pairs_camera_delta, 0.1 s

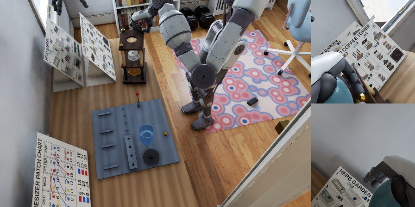R -436 -500 1252, 1 59 80, -91 33 -24, 119, tips 21 -14 152, 30 130 154, 6 130 155. L -88 -418 1401, -5 61 79, 98 16 -6, 5, tips 25 -39 132, 28 -73 134, 9 -56 79. Base. Camera 1162, -1 -60 -80

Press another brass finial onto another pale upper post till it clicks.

R: position x=+0 y=-1 z=-1 rotation rx=+0.0 ry=-0.1 rz=+0.1 thumb thumb_x=+0 thumb_y=+0 thumb_z=+0 index index_x=+0 index_y=+0 index_z=+0 middle middle_x=+0 middle_y=+0 middle_z=+0 | L: position x=+0 y=-3 z=-4 rotation rx=-0.2 ry=+0.0 rz=+0.0 grip=-5 thumb thumb_x=+2 thumb_y=-15 thumb_z=-6 index index_x=+2 index_y=+15 index_z=-7 middle middle_x=+0 middle_y=+0 middle_z=+0 | base forward=+0 left=+0 turn_left=+0.0
